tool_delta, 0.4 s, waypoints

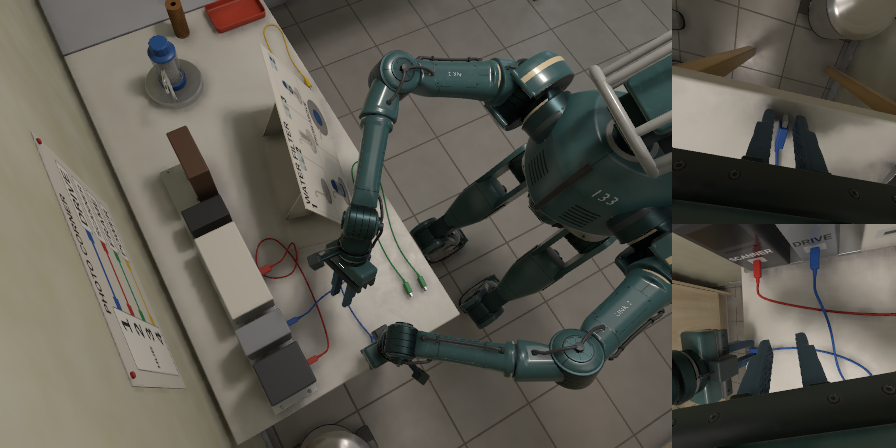R 84 1000 200, -10 87 -49, -62 33 71, 27. L 183 1119 96, -4 100 1, -87 -3 -49, 22. Base. Camera 1134, 7 94 34, 100 -7 0

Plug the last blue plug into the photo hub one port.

R500500500 L500500501500500500478
